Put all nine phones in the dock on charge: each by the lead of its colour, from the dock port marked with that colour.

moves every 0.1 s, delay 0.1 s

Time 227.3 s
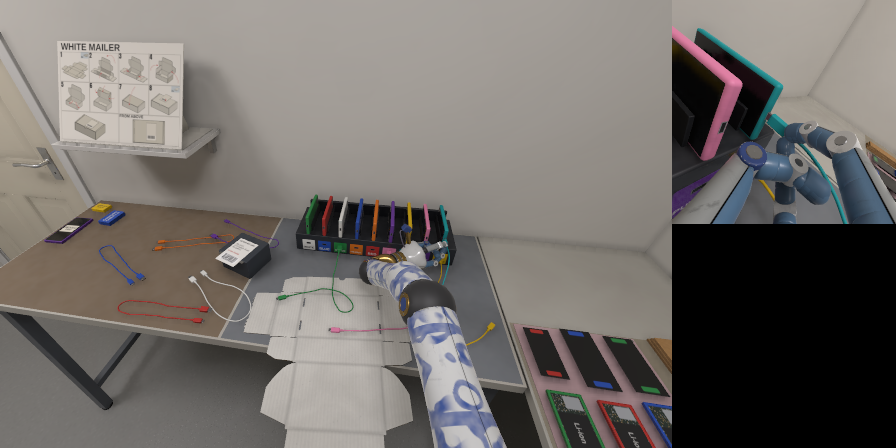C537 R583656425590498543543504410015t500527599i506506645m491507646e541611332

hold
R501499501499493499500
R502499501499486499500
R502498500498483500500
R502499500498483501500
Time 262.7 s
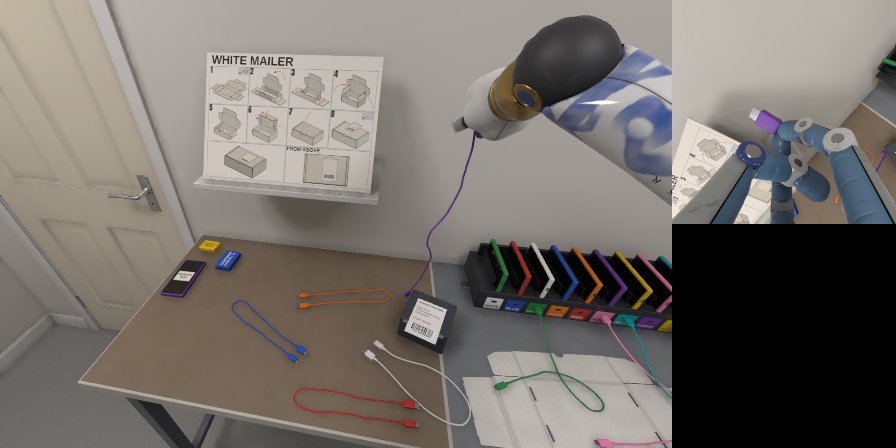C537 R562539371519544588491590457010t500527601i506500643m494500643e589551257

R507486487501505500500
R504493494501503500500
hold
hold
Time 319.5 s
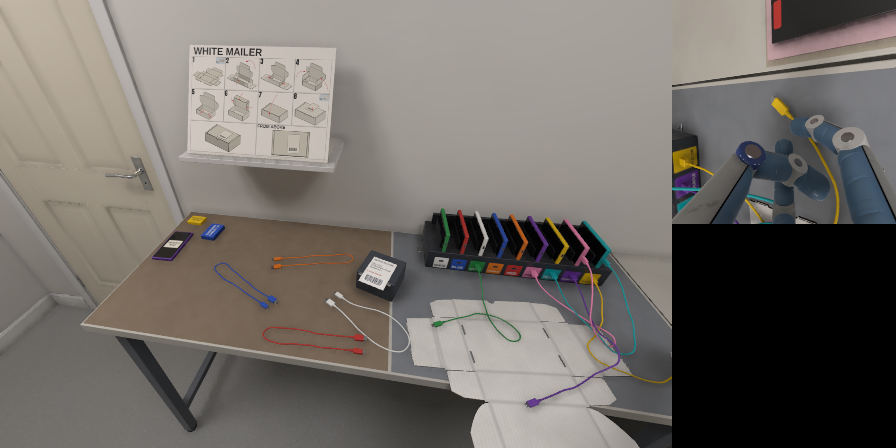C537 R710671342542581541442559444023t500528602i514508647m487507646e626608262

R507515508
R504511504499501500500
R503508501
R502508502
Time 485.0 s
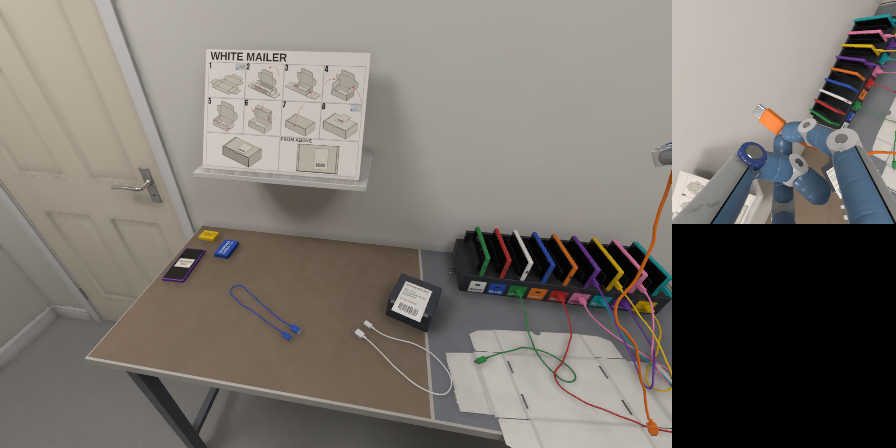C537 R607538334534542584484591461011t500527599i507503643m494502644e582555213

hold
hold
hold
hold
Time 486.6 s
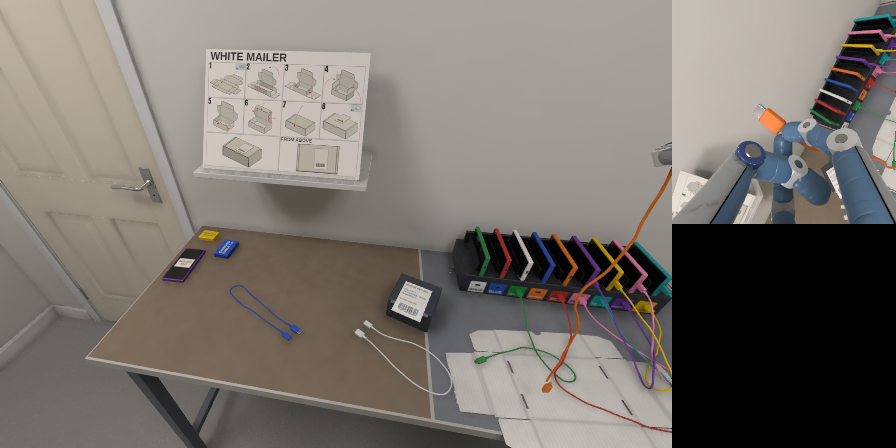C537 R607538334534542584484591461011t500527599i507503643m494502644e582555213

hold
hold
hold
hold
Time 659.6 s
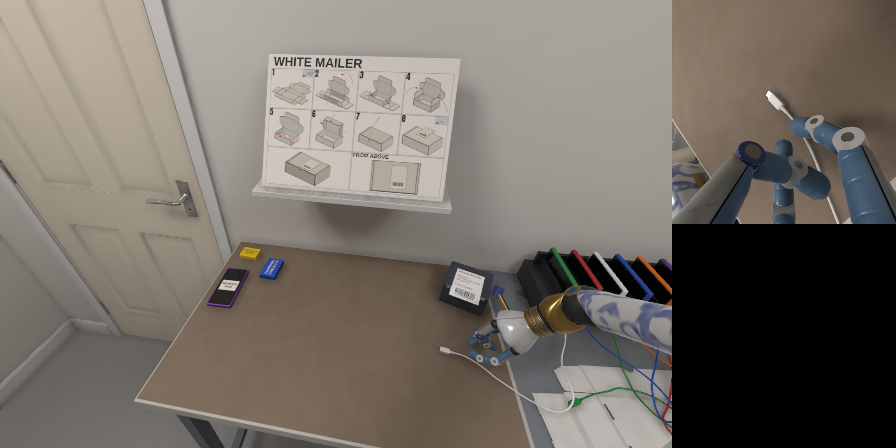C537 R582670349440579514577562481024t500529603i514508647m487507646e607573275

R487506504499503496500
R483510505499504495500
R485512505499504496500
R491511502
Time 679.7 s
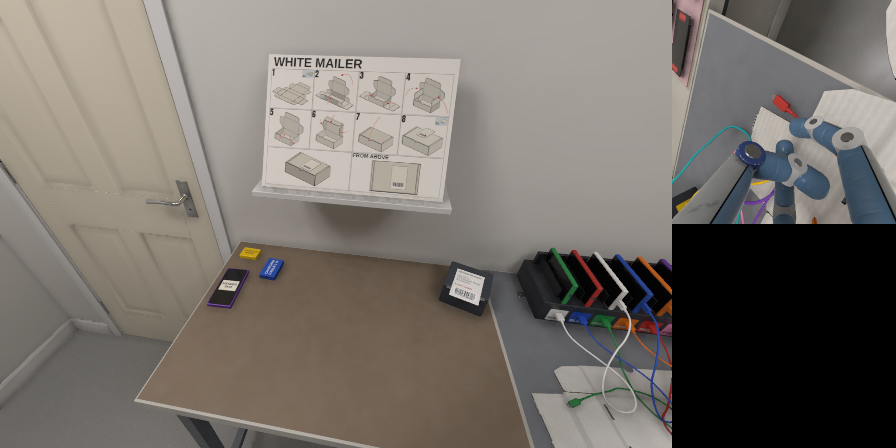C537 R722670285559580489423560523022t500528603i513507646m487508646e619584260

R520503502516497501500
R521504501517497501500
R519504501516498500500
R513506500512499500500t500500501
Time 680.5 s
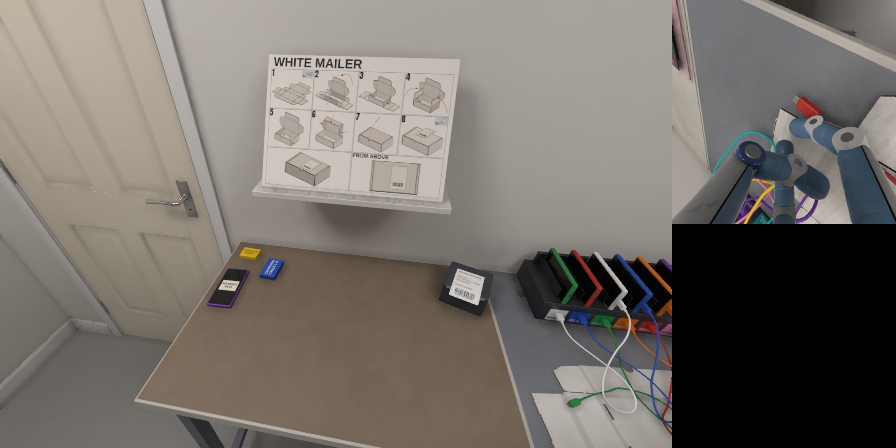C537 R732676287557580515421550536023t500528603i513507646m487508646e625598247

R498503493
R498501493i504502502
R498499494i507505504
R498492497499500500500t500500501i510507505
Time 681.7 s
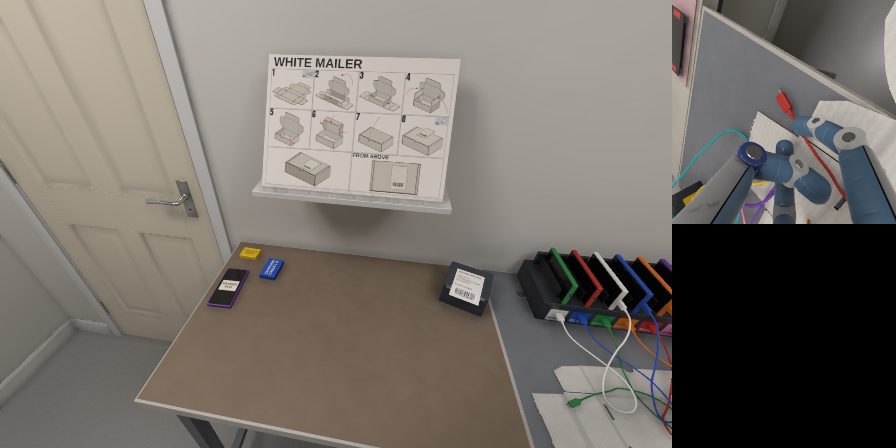C537 R718671281560579489423561519024t500528600i514508647m487508646e616579259

Rt500500502
Rt500500502
hold
hold
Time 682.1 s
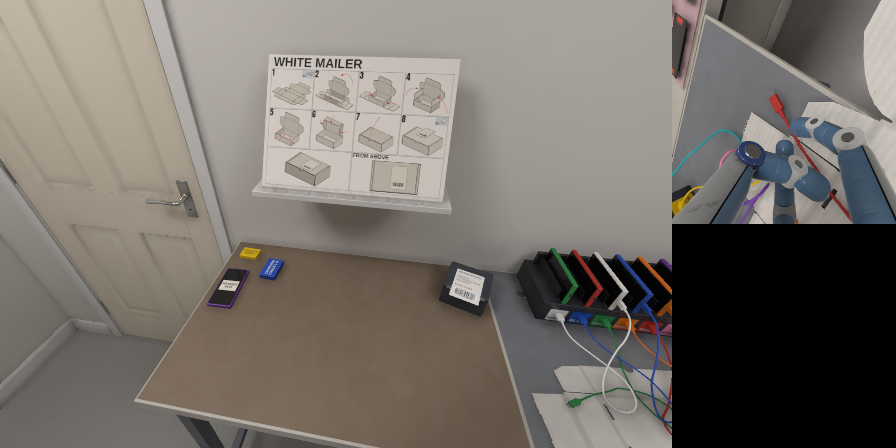C537 R717671280560579487423562517023t500528602i513508646m487508646e616579260

R502500500500503501500
R505501501501506501500
R508503501501510502500
R510504501501514503500
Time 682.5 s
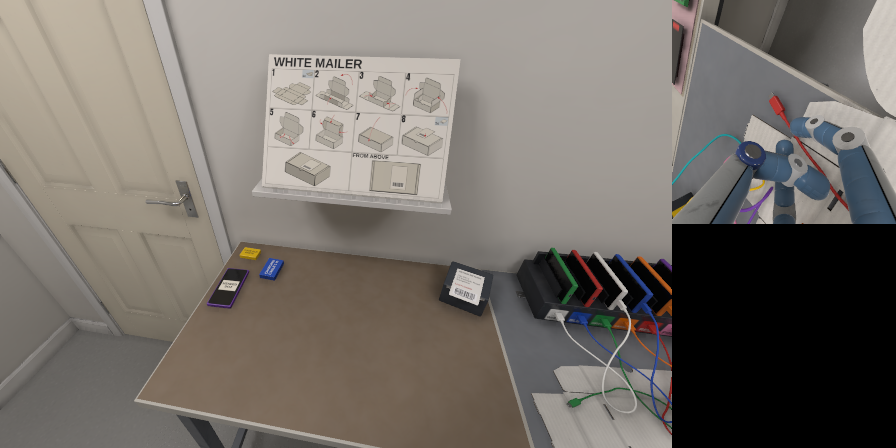C537 R719672280556580481424559527023t500528602i513508646m487508646e618583262

R511504502501515503500
R511505502501515502500
R510507501501513502500
R508508501501509502500
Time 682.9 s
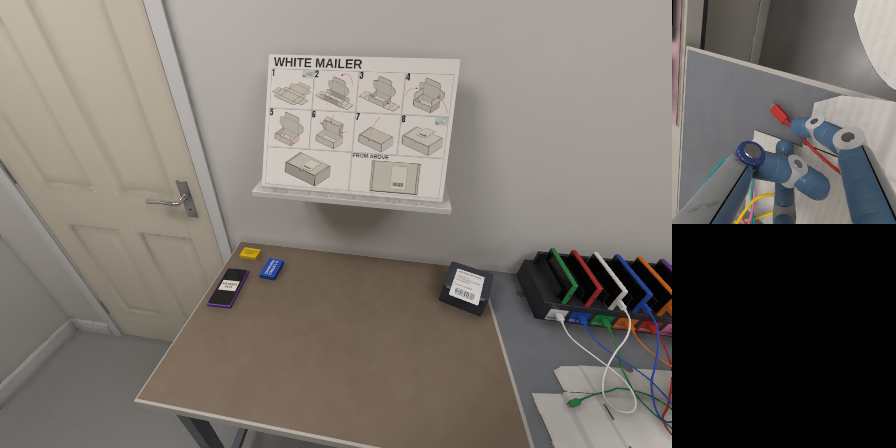C537 R723674281549583472428556542023t500528602i513508646m487508646e622596267

R505508499500505501500
R502508499
R502509499
R503509499500500499500
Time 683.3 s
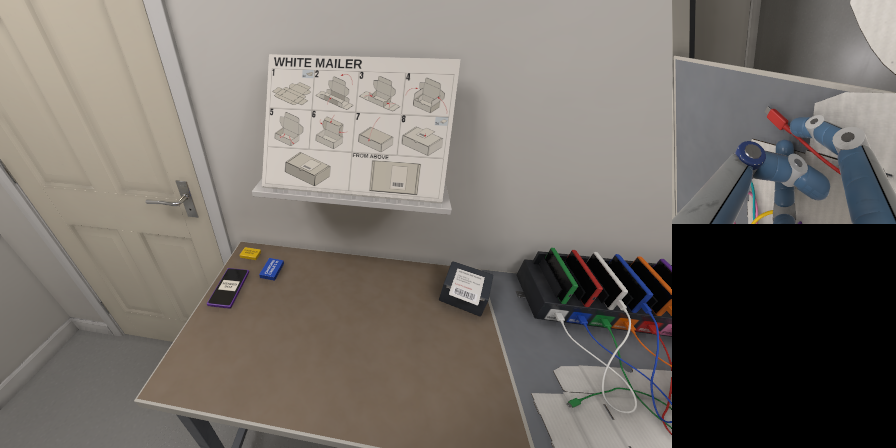C537 R724678280546583470430555545023t500528602i513508646m487508646e624602268

hold
Rm499500501
R500502499i500502501m498500502
Ri501503502
R500501499i501504502m498501502
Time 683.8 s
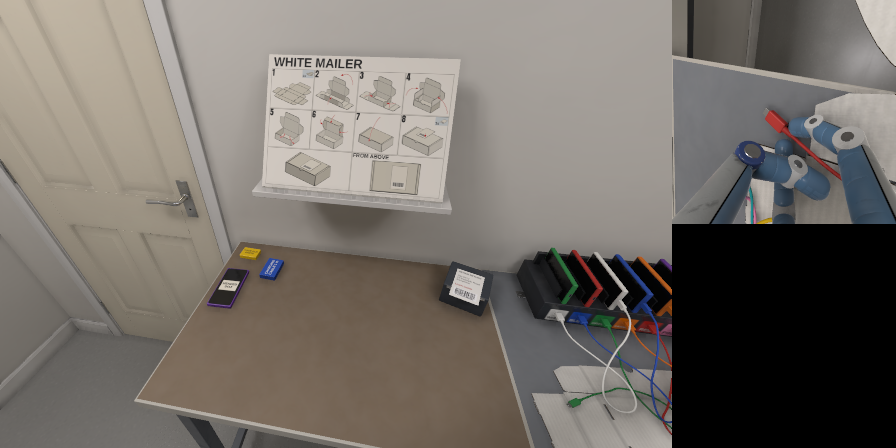C537 R725679280547583470430556545022t500528602i513507646m487506646e624603268

R501500499t500500498i502505502m498503502
R503499498i503506503m498504502
R502501498
R501503498
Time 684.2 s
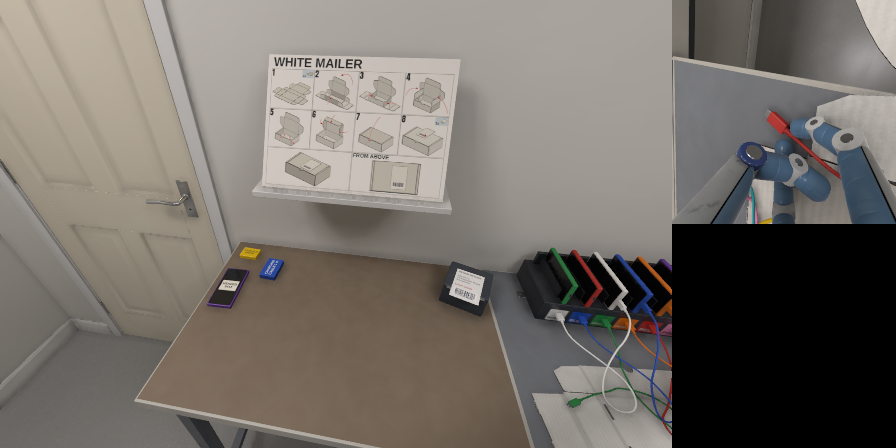C537 R726678280547583470430556545024t500528600i512510647m486508648e624603268

R500504499i501498499m501499498
Rt500500501i503496499m500499498
Rt500500502i504496498
Ri505498500m500501499
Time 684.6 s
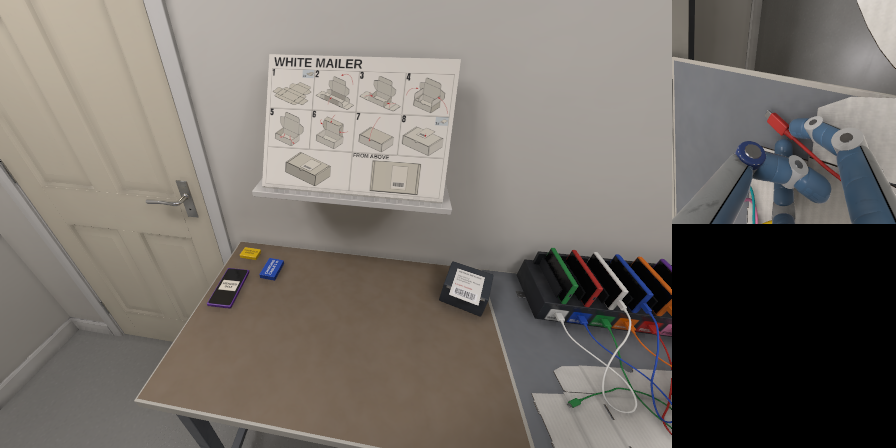C537 R725679280547583470430556545022t500528601i514505646m487506645e624604268

Ri492496497m501501500
Ri490498497m509496496
Rt500500498i490498497
Rt500499497i491497496
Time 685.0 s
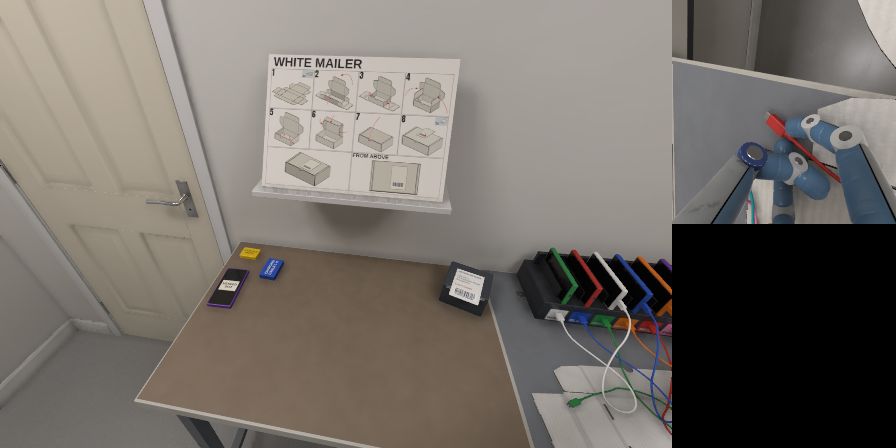C537 R725679279547583470430556545015t500528602i508503643m491505644e624604268

Ri491497496m504499498
hold
Ri492499497m505500499
R500500500t500501501
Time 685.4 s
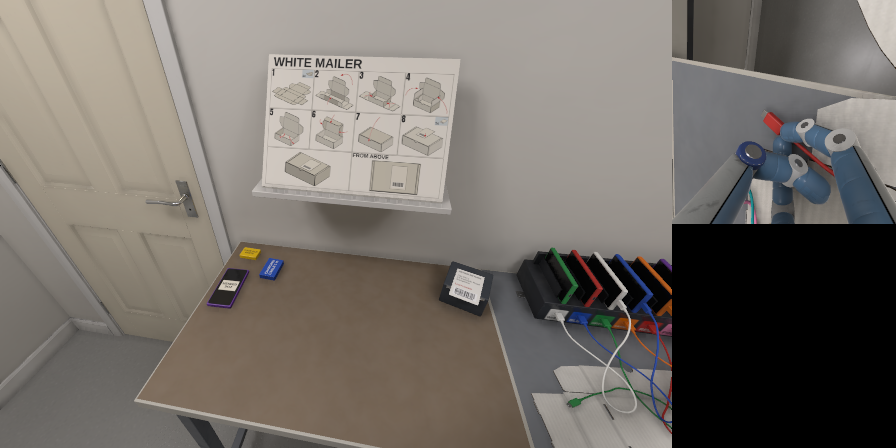C537 R725679279547583470430556545012t500527599i506502643m492503643e624604268

Rm506500498
Rt500501501
hold
hold
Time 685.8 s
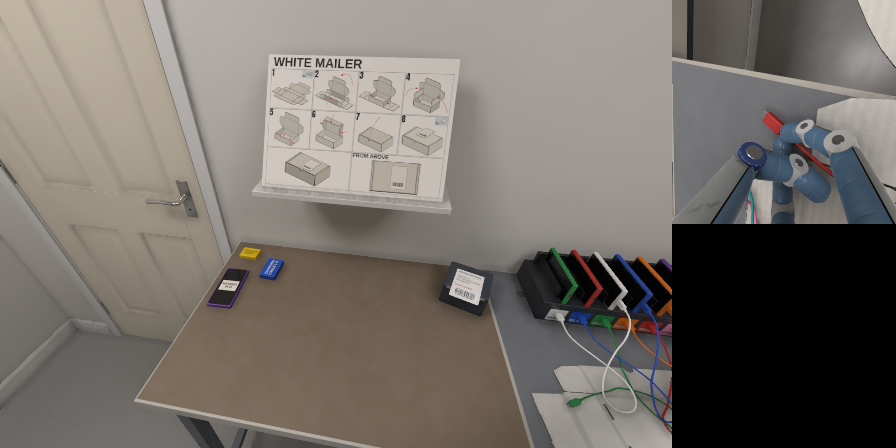C537 R726679279547583470430556545012t500528601i505502644m492503644e624604268

hold
R500497500t500499498
R500494500t500499499
R500490500
R500487500
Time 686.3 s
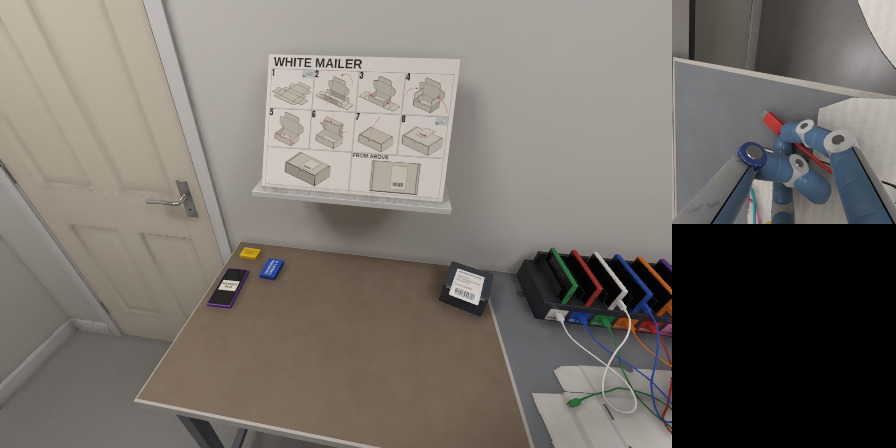C537 R726677279547583470430556545012t500528599i505502644m492503644e624603268

R500488500t500500501
R500492500
R500496500
hold
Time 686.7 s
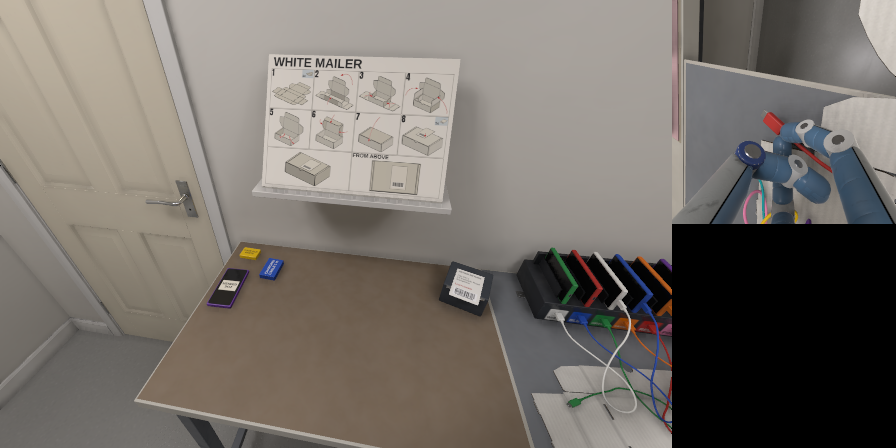C537 R726673280547583470430556545012t500527600i505502644m492503644e623601268

hold
hold
R500496500
R500492500
R500484500
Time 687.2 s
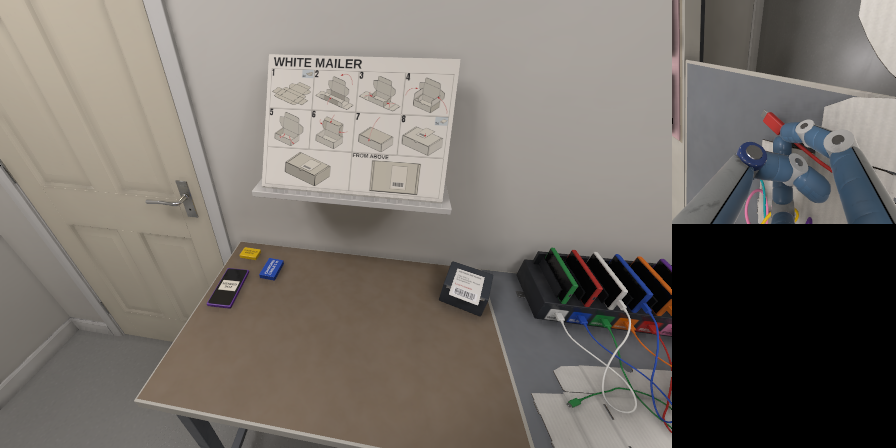C537 R726672280547583470430556545012t500528600i505502644m492503644e623600268

R499479501499499500500
R494478506496497498500
R489481511493494497500
R485486516490491496500
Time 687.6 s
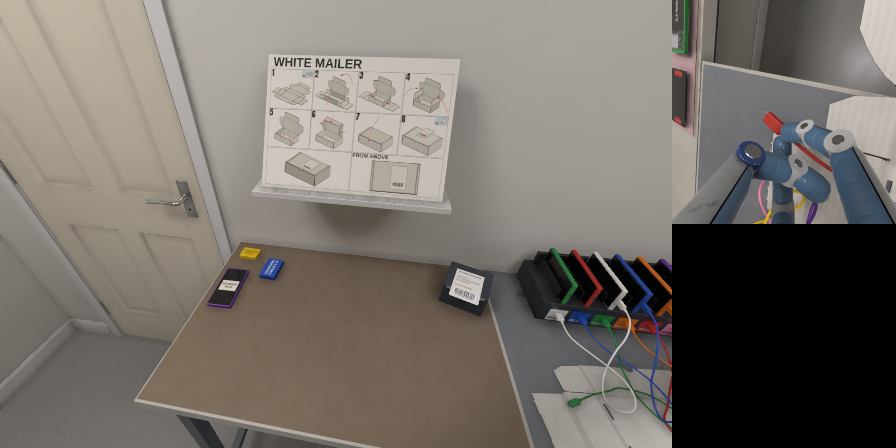C537 R723663282551580468430560538012t500528600i505502644m492503644e620592268

R482491519488490495500
R481494521488489494500
R480494521488488494500
R480495521487488495500
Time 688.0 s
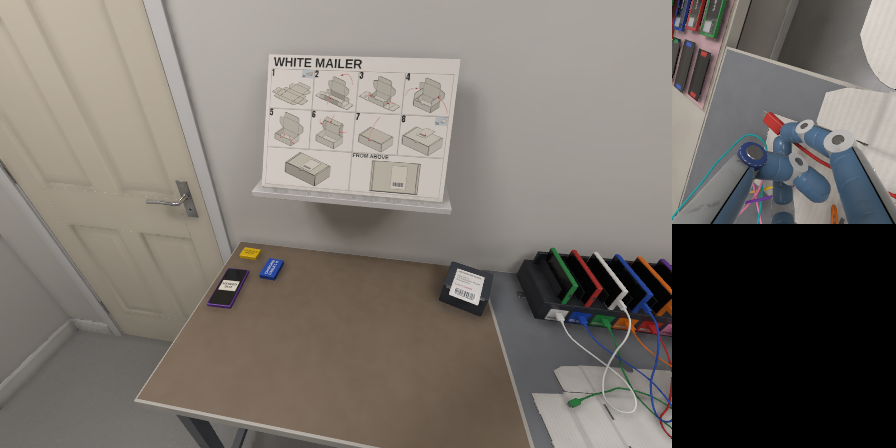C537 R716659290563569464431571515012t500528600i505502644m492503644e613581275

R480497522487488495500e480486524
R480498521487488494500e480489524
R479498521486488494500
R480497521486489494500
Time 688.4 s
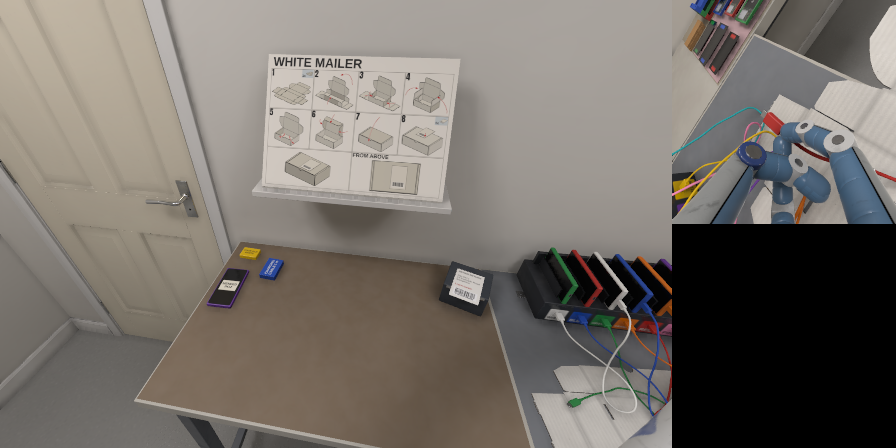C537 R708657299575556465437577488012t500528600i505502644m492503644e605576285

R481498521487489494500
R480498521487488494500
R480498520487488494500
R480498521487488494500
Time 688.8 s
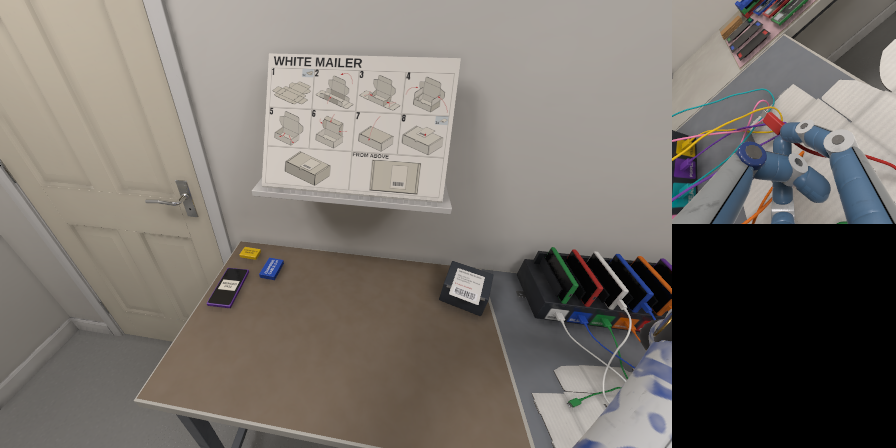C537 R700656307584544469447577466012t500527600i505502644m492503644e598574292

R481498520487488494500
R480498520486488494500
R481498520487488494500
R481498521487488493500
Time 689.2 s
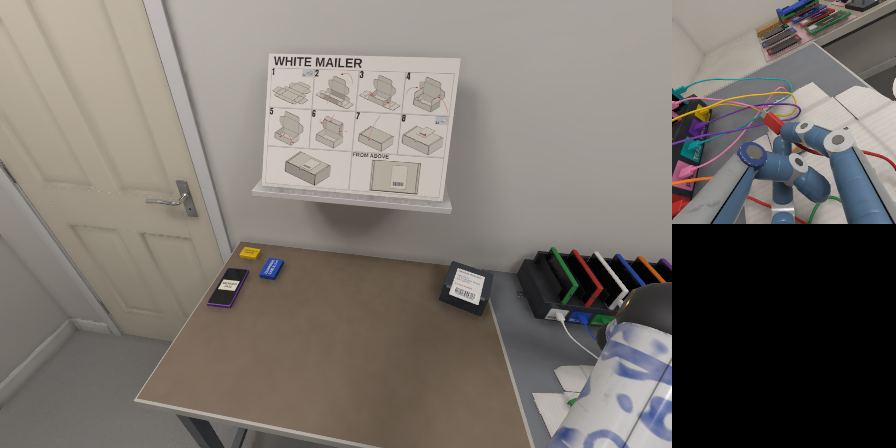C537 R692655316592531478462572442012t500528600i505502644m492503644e592573298

R481498519487488493500
R480498520487488494500
R481498520487488494500
R481498519487488493500
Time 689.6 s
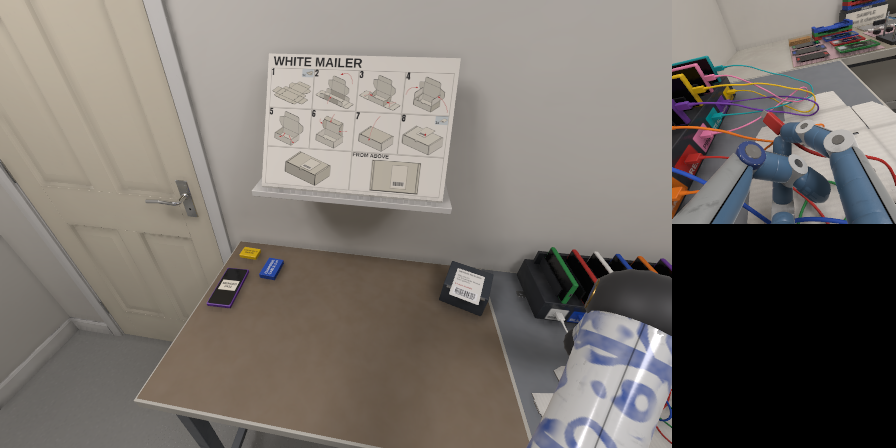C537 R684653325598518490481562424012t500528600i505502644m492503644e587574303

R481497519487488493500
R481497520487488494500
R481497520487488494500
R481498520487488494500
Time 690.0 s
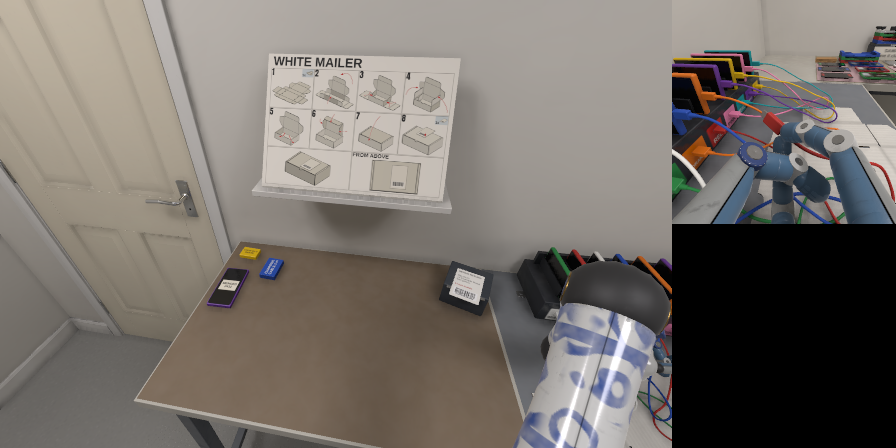C537 R676652334599509506501547412012t500528600i505502644m492503644e582575307

R482498520487488494500
R482497519487488494500
R482497519487488493500
R482499519487488493500
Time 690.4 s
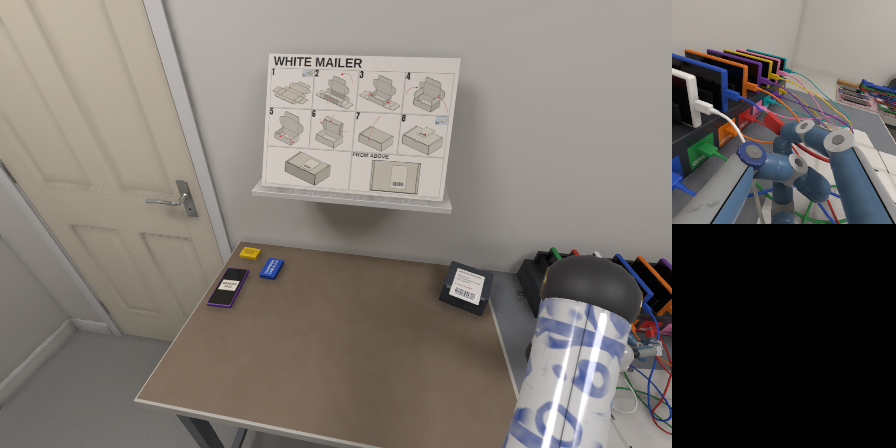C537 R668651343597503523521528406012t500528600i505502644m492503644e577575310

R482501519487488494500
R483502519488489494500
R485503519489490495500
R490504521492492496500
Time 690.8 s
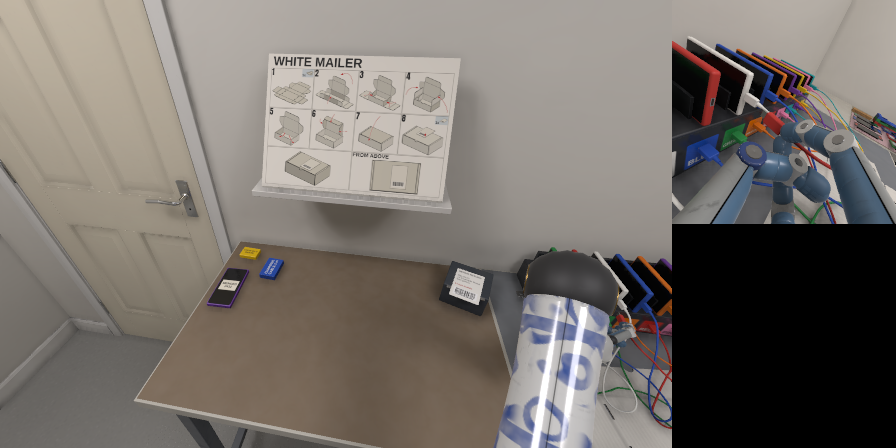C537 R660651352592499538538508408012t500527600i505502644m492503644e574577313

R496504520495495498500
R499504517
R501502512
R501501506
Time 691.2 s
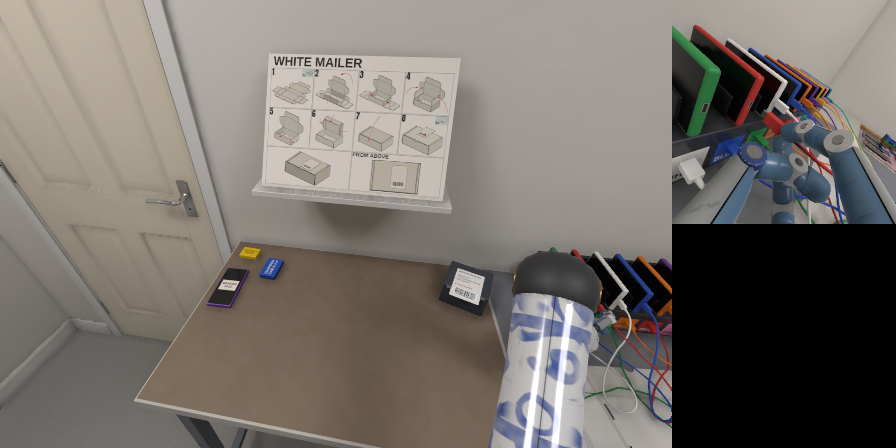C537 R658653360590500544544501410012t500528600i505502644m492503644e573579315

hold
hold
hold
R502500505
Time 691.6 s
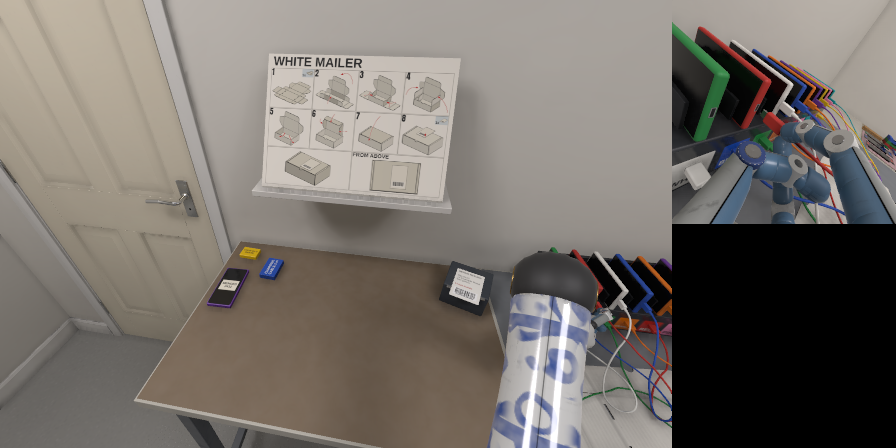C537 R658653361590500544544501410012t500528600i505502644m492503644e573579315

R504501511500501499500
R505502509
R505503504
R506503501
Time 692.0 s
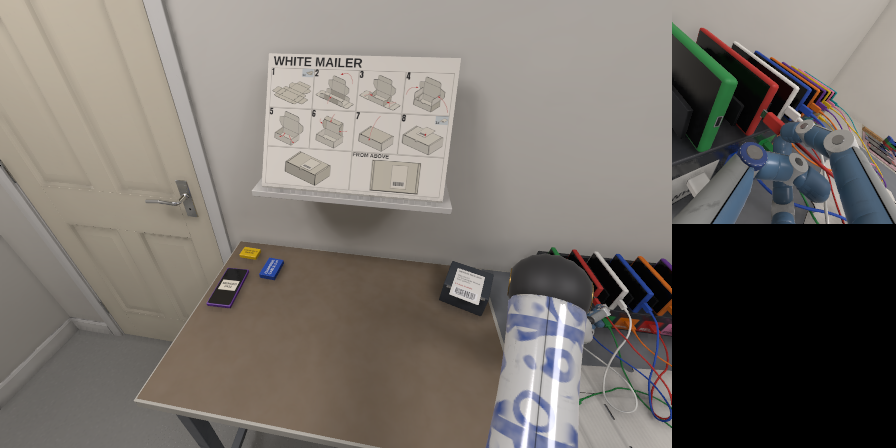C537 R661654364590499543543501410012t500528600i505502644m492503644e574582316

R505503501
R502501501
R499500502
R499499505
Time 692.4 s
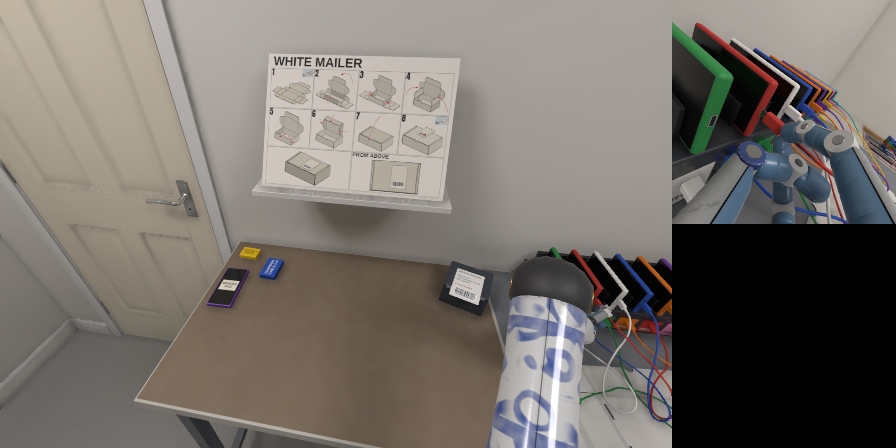C537 R661655365590499543543501410012t500528600i505503644m492503644e574583317

R499499507
R499500506
hold
Rt500500499
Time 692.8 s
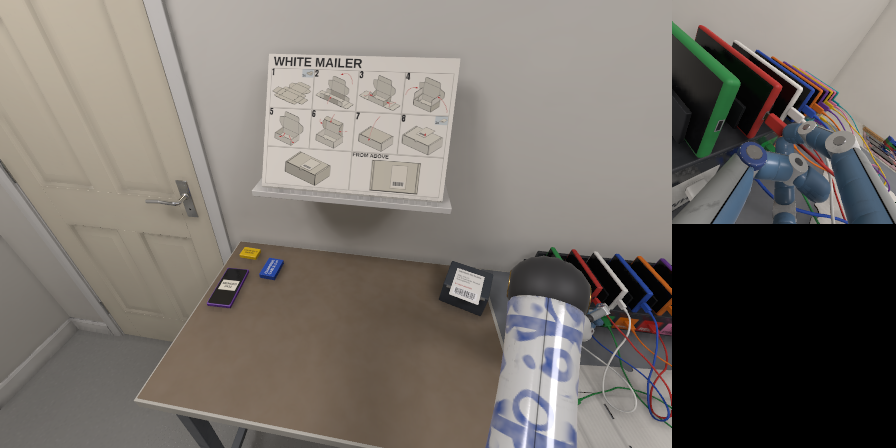C537 R661655366590499543543500410014t500527600i505505644m492506644e574583317

Rt500500498
hold
hold
Rt500500501
R500499503500498500500m506496497
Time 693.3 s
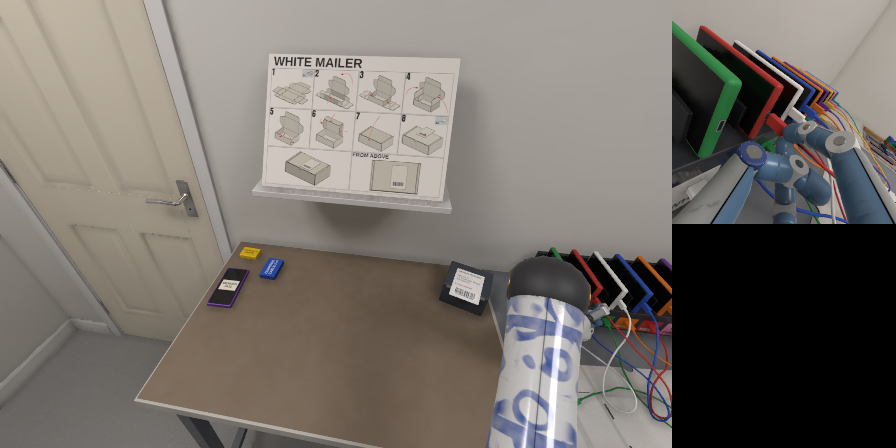C537 R661655366590499543543500410014t500528599i505505644m492506644e574583317

R501499502499492500500
R502499501499486500500
R503500501500484500500
R502500501500483500500
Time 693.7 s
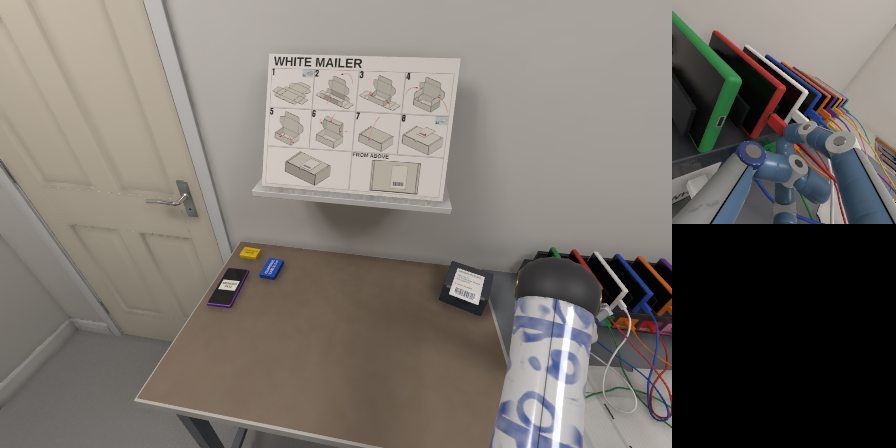C537 R661654366583499556556500417014t500527600i505505644m491506645e577582315

R502500501500483500500
R501500502500485500500
R501500503500491500500
R500500505
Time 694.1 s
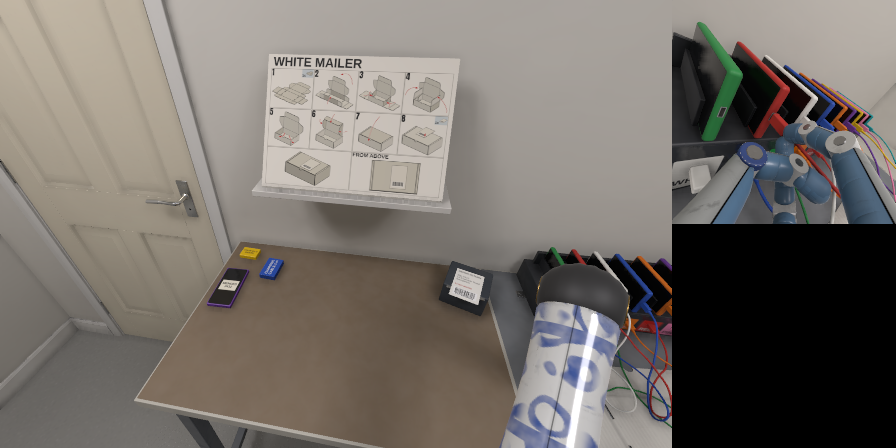C537 R662655366571499571571500429014t500528600i505505644m491506645e582582312

R500500505500498500500
hold
hold
hold
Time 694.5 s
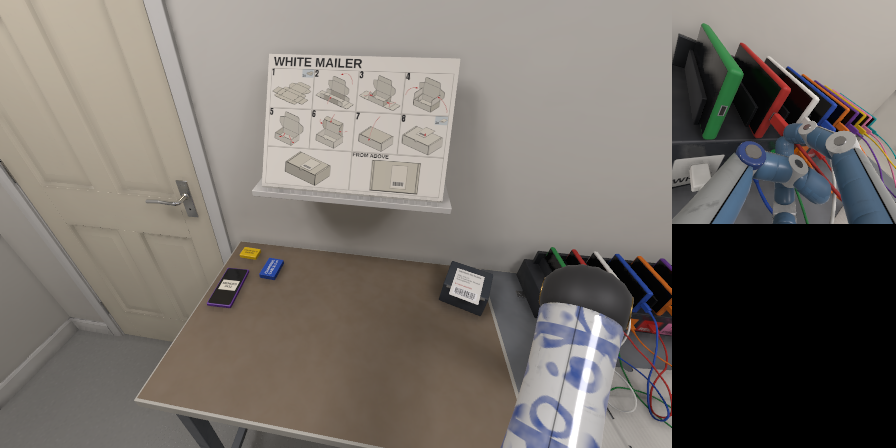C537 R662655366570500571571500430014t500528600i505505644m491506645e583582312

R498499506
R497499506
R497499509
R499499510
R499499510t500500499
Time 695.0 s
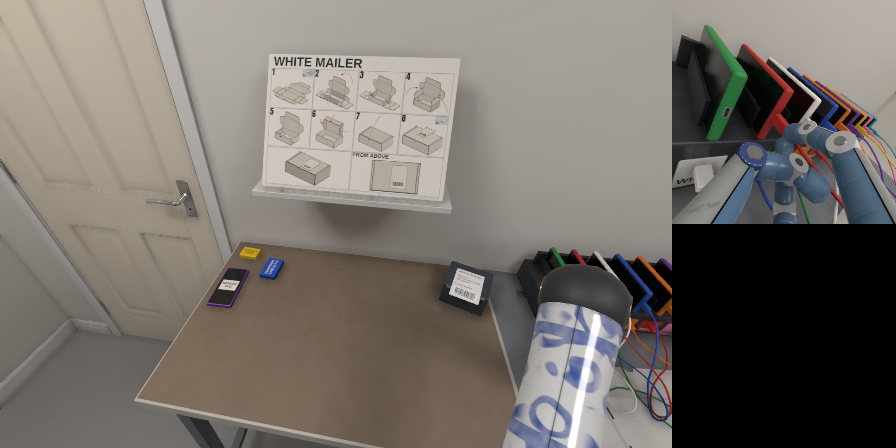C537 R661655367570500571571499430015t500528600i505506644m491506645e582582312

R499500509
R499500505m505496497
R500500501t500500501m505495497
R500499500t500500502
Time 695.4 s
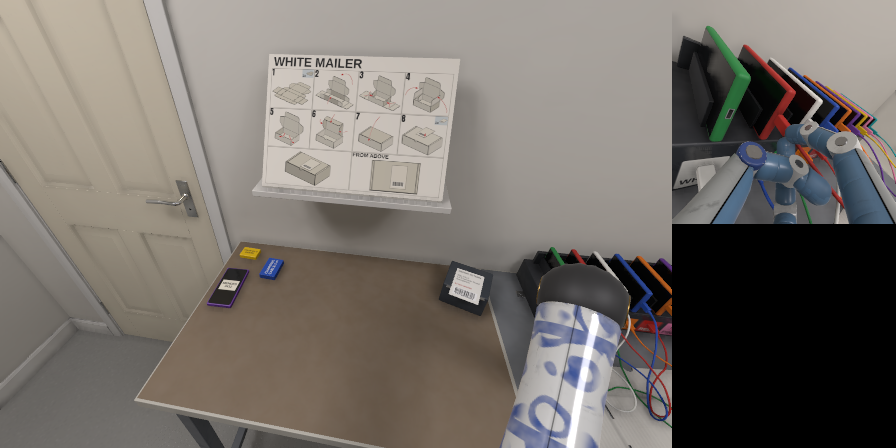C537 R660655366570500571571499430015t500528599i505506644m491506645e582581312

Rm505497498
hold
R500500502
Rt500500499i507504501m494503500
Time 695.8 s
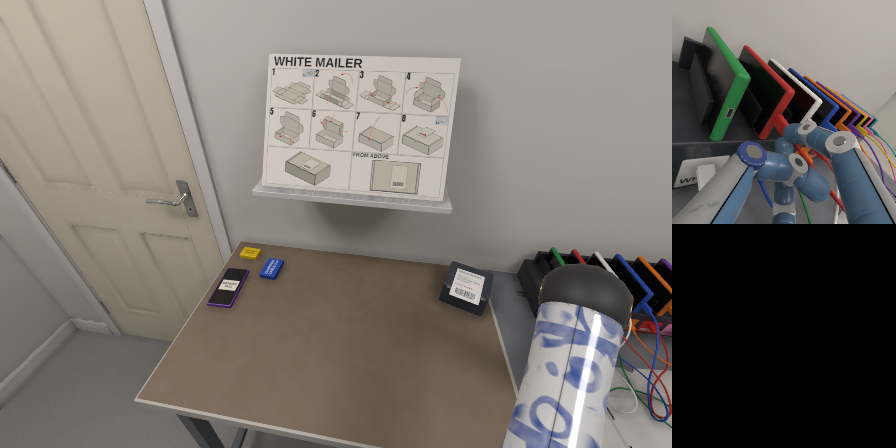C537 R660654366570500571571499430014t500527601i505504644m491505645e582581312

Rt500500498i506504500
Rm494504499
Ri506504501m496502500
Ri504501502m500500501
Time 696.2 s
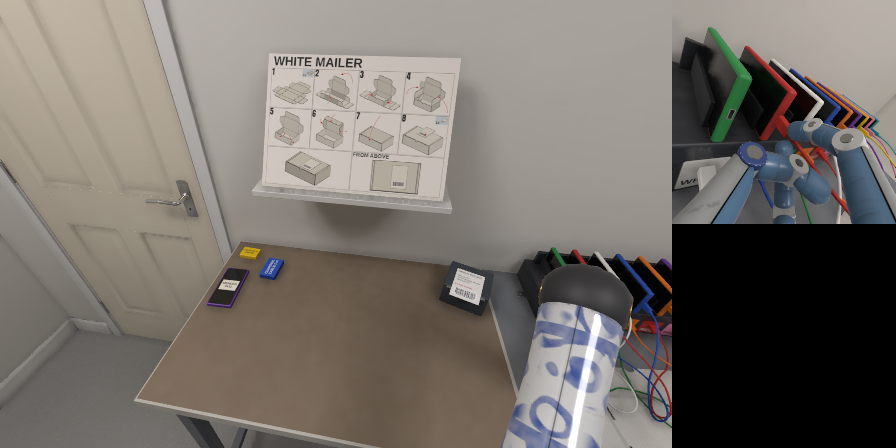C537 R660655366570500572572500430022t500528599i511508644m486508644e582581312

Rt500500501i502500502
Rt500500502m502499502
hold
Rt500501502
Rt500501502i500499500
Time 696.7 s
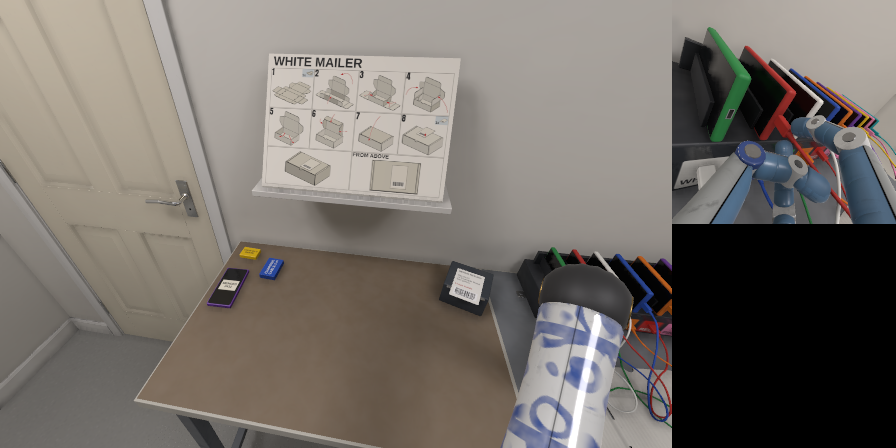C537 R660655366570500572572500430024t500529602i514508646m486508646e582581312

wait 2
R496500499
R491500498
R485499495
R481498491
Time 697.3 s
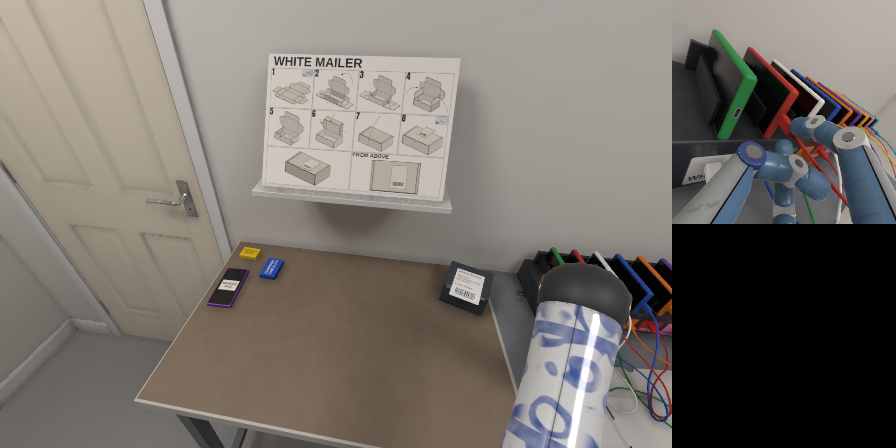C537 R657654365570500572572500430024t500529602i514508646m486508646e581580312

R482490488
R486480487
R492477489e489478490
R497479492
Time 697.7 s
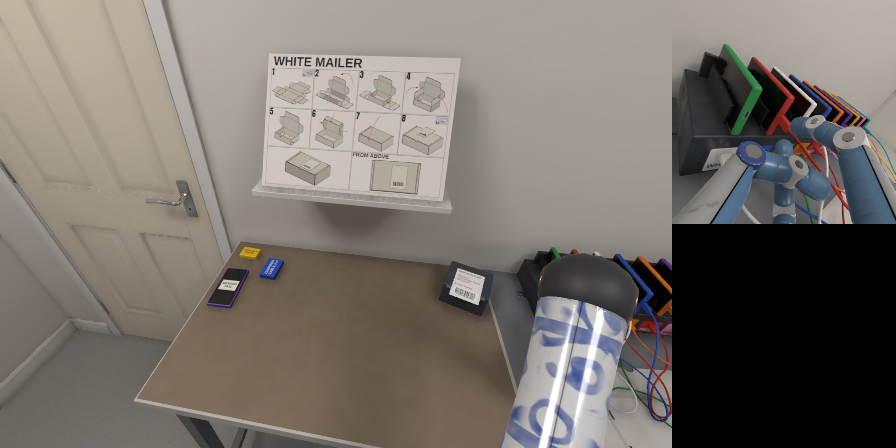C537 R651648360570500572572500430024t500529602i514508646m486508646e577573309

R500487497
R500496499
hold
hold
hold
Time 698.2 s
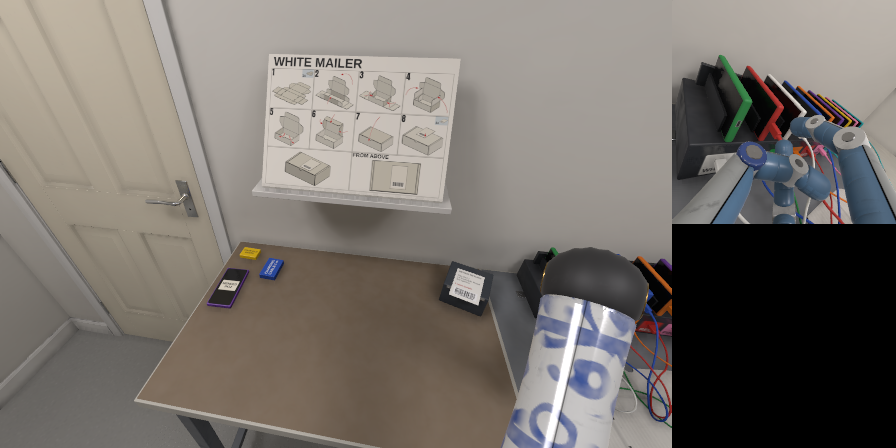C537 R651645359570500572572500430024t500529602i514508646m486508646e576570307

R501501500500500502500
R501504499499499504500e506496493
R501507498499497507500e512493487
R501510497498494511500e517491480
R499510497498492514500e521487471
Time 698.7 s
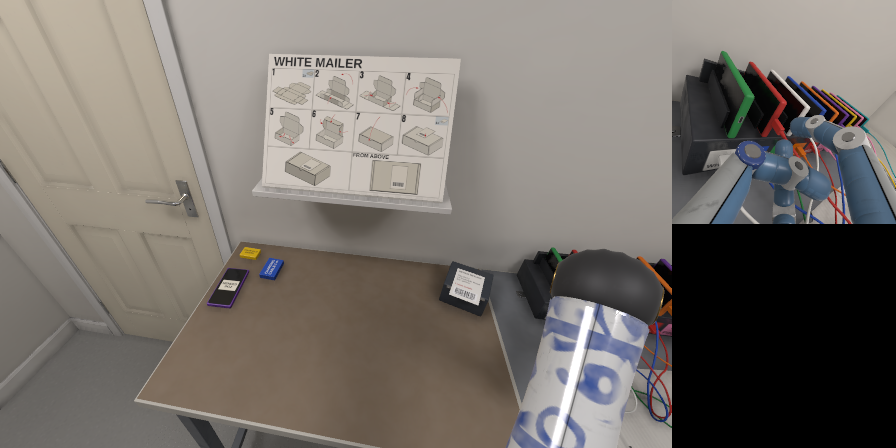C537 R651648359566508575574506433024t500529602i514508646m486508646e580568302

R497507495497491515500e522484464
R495502493496489514500e521482457
R492497490495487513500e518481452
R491492486493486510500e512480450
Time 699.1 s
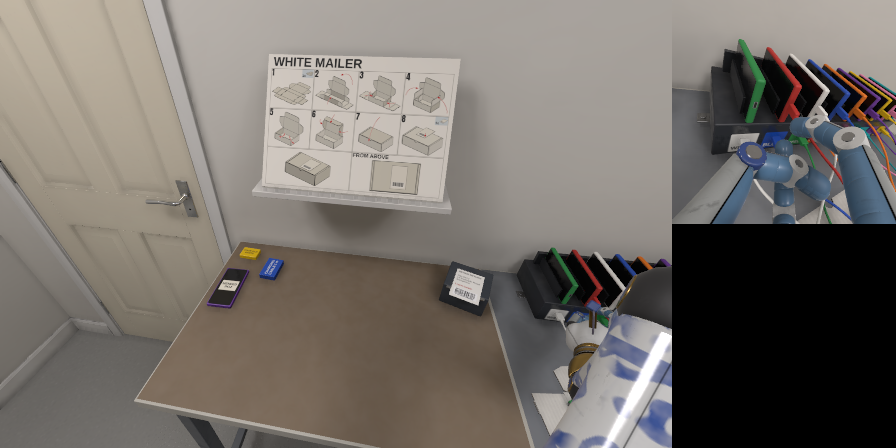C537 R649650357554522581580517442024t500529602i514508646m487508646e589561285

R492488481491486506500e506480449
R493486477490487503500e501482451
R495487474489488500500e495483454
R497488471488490497500e491485460
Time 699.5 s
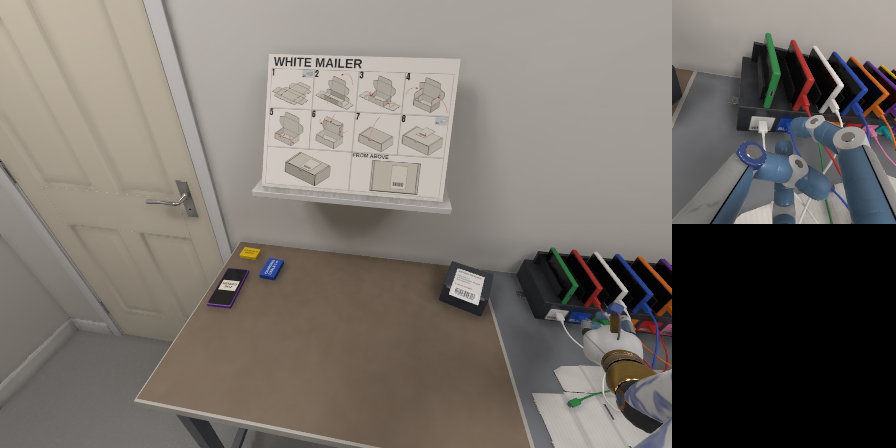C537 R645646349536536586588517456024t500529602i513508646m487508646e589553265

R500491471487492495500e489487467
R501493473488494494500e488489473
R502495478490496495500e490492481
R503496483492498496500e492494487
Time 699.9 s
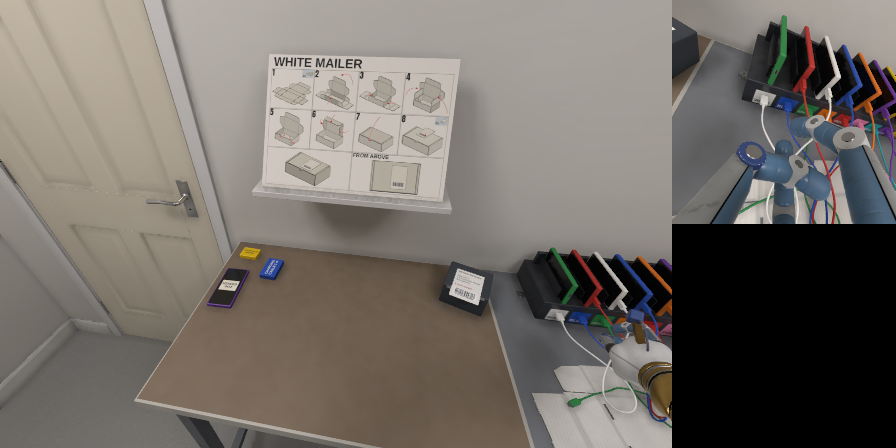C537 R645642337531548582593503463024t500529602i514508646m487508646e585548253

R502498491496499498500e495497493
R501500497498499499500
R500500500
hold
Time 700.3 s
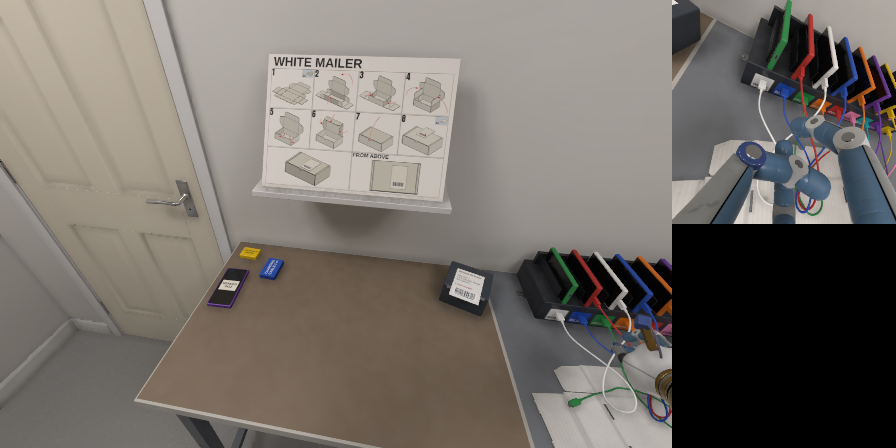C537 R645642334531552580593498465024t500529602i514508646m487508646e583547252

hold
hold
R505501498499501499500
R516503494496504496500e503501499
R529506489491507494500e506503498
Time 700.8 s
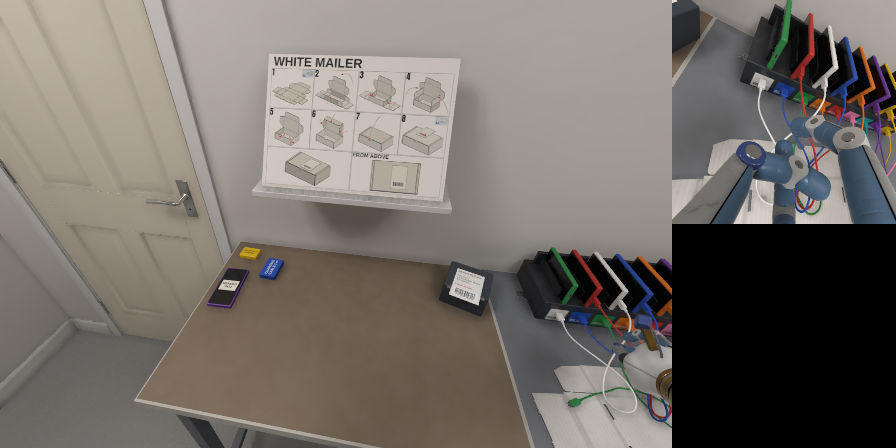C537 R647642333533552579593496464024t500529602i514508646m487508646e584548252

R539509481486510492500e508504497
R543512473481512493500e509505497
R540516467477511497500e511506497
R532520463475509502500e513508496
